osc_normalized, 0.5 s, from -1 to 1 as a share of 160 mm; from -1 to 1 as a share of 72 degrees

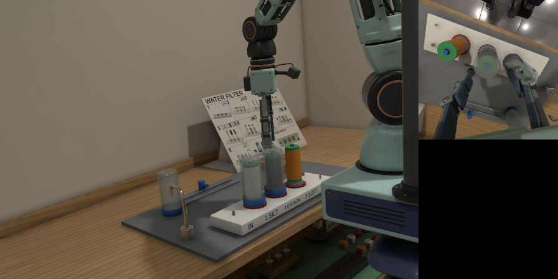R 381 -26 1069, 0 0 -100, -57 82 0, 67. Base. Camera -392 891 1353, 72 -66 -22, -69 -72 -11

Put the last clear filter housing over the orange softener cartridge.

[0.353, 0.303, 0.045, -0.001, 0.000, 0.467, -0.01, 0.000, 0.000, 0.000]
